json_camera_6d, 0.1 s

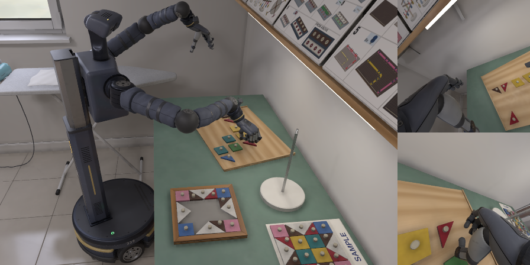R 248 48 1515, 1 84 54, 91 22 -36, 13, tips 18 27 106, 17 67 108, 7 43 74, -10 40 66, -21 39 59. L 17 -427 1576, -2 83 56, -87 26 -42, 96, tips 15 12 123, 21 -106 124, 4 -106 125, -13 -107 122, -28 -104 102. Base. Camera 1740, 2 -83 -56
{"right": {"position": [0.248, 0.048, 1.515], "rotation": [0.423, -0.499, 0.757, 0.906, 0.219, -0.362], "gripper": 0.013, "thumb": [0.018, 0.027, 0.106], "index": [0.017, 0.067, 0.108], "middle": [0.007, 0.043, 0.074], "ring": [-0.010, 0.040, 0.066], "little": [-0.021, 0.039, 0.059]}, "left": {"position": [0.017, -0.427, 1.576], "rotation": [0.495, 0.494, -0.715, -0.869, 0.259, -0.422], "gripper": 0.096, "thumb": [0.015, 0.012, 0.123], "index": [0.021, -0.106, 0.124], "middle": [0.004, -0.106, 0.125], "ring": [-0.013, -0.107, 0.122], "little": [-0.028, -0.104, 0.102]}, "base": [0.000, 0.000, 0.000]}

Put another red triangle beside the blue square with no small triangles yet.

{"right": {"position": [0.259, 0.040, 1.543], "rotation": [0.476, -0.482, 0.736, 0.880, 0.244, -0.408], "gripper": 0.013, "thumb": [0.018, 0.026, 0.107], "index": [0.017, 0.067, 0.108], "middle": [0.007, 0.044, 0.073], "ring": [-0.010, 0.040, 0.066], "little": [-0.021, 0.039, 0.059]}, "left": {"position": [0.016, -0.427, 1.576], "rotation": [0.495, 0.494, -0.715, -0.869, 0.259, -0.422], "gripper": 0.096, "thumb": [0.015, 0.012, 0.123], "index": [0.021, -0.106, 0.124], "middle": [0.004, -0.106, 0.125], "ring": [-0.013, -0.107, 0.122], "little": [-0.028, -0.104, 0.102]}, "base": [0.000, 0.000, 0.000]}
